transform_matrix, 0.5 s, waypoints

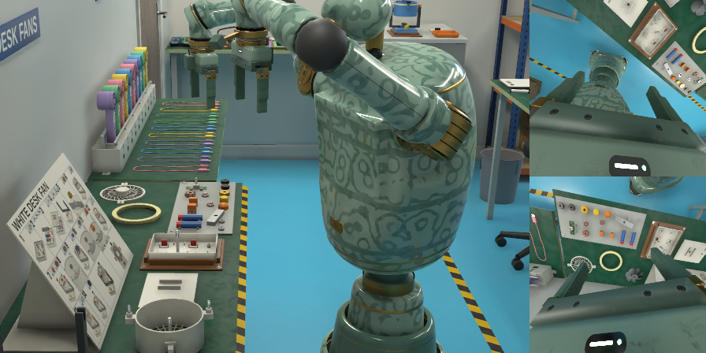R 326 -415 330, 0 0 -100, 0 100 0, 110. L 345 -52 409, 0 -1 -100, 0 -100 1, 110. Base. Camera 968 1429 807, -38 -86 -33, -92 40 1
right matrix: -1.000 0.000 0.000 0.326 0.000 1.000 -0.004 -0.415 0.000 -0.004 -1.000 0.330; gripper: 0.110
left matrix: 1.000 0.001 0.001 0.345 0.001 -1.000 -0.006 -0.052 0.001 0.006 -1.000 0.409; gripper: 0.110
base: 0.000 0.000 0.000

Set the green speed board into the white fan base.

right matrix: -1.000 0.000 0.000 0.326 0.000 1.000 0.000 -0.419 0.000 0.000 -1.000 0.329
left matrix: 1.000 0.001 0.001 0.345 0.001 -1.000 -0.001 -0.057 0.001 0.001 -1.000 0.409
base: 0.008 -0.059 -0.203
